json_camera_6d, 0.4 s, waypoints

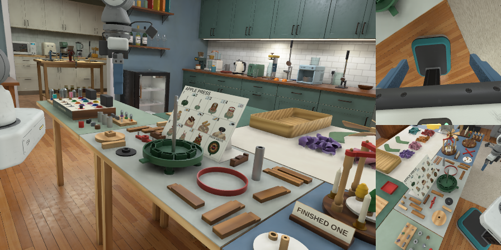R -187 -104 682, -7 96 26, 28 27 -92, 110. Base. Camera 428, 7 -96 -26
{"arm": {"position": [-0.187, -0.104, 0.682], "rotation": [0.958, -0.011, 0.287, 0.279, 0.273, -0.921], "gripper": 0.110}, "base": [0.000, 0.000, 0.000]}

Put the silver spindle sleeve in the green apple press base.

{"arm": {"position": [-0.174, -0.099, 0.688], "rotation": [0.954, -0.039, 0.297, 0.295, 0.290, -0.910], "gripper": 0.070}, "base": [0.000, 0.000, 0.000]}
